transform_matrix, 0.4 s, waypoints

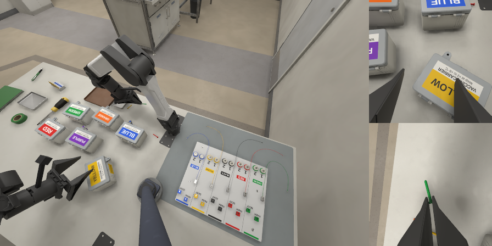R 296 -339 60, -25 -18 -95, -45 89 -5, 6. L 270 37 108, -4 -70 -71, -98 18 -12, 75. Camera -130 -58 627, 22 -43 -88, -89 -46 0
right matrix: -0.856 -0.451 -0.254 0.296 -0.417 0.891 -0.178 -0.339 0.306 -0.046 -0.951 0.060; gripper: 0.006
left matrix: -0.209 -0.977 -0.044 0.270 -0.691 0.180 -0.700 0.037 0.692 -0.116 -0.713 0.108; gripper: 0.075

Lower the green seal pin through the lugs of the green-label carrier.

right matrix: -0.906 -0.399 0.142 0.397 -0.395 0.917 0.054 -0.295 -0.152 -0.007 -0.988 0.088; gripper: 0.000
left matrix: -0.210 -0.977 -0.045 0.270 -0.691 0.180 -0.700 0.037 0.692 -0.116 -0.713 0.108
